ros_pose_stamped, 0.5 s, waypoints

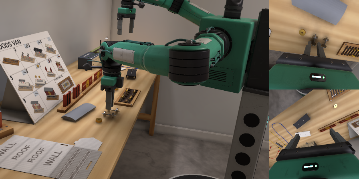R 574 16 268, 0 0 -100, 0 100 0, 110. L 357 485 53, 0 -1 -100, 31 -95 1, 21. Base. Camera -179 1354 463, 42 -85 -32, -88 -47 8
right_pose: {position: {x: 0.5742, y: 0.0159, z: 0.2675}, orientation: {x: 0.000, y: -1.000, z: 0.001, w: 0.001}}
right_gripper: {position: 0.1100}
left_pose: {position: {x: 0.3567, y: 0.4847, z: 0.0533}, orientation: {x: 0.987, y: 0.158, z: -0.001, w: 0.004}}
left_gripper: {position: 0.0214}
base: {forward: 0.0000, left: 0.0000, turn_left: 0.000}

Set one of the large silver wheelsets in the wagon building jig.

right_pose: {position: {x: 0.5743, y: 0.0159, z: 0.2674}, orientation: {x: -0.001, y: -1.000, z: 0.000, w: 0.000}}
left_pose: {position: {x: 0.3601, y: 0.4850, z: 0.0146}, orientation: {x: 0.988, y: 0.153, z: -0.001, w: 0.001}}
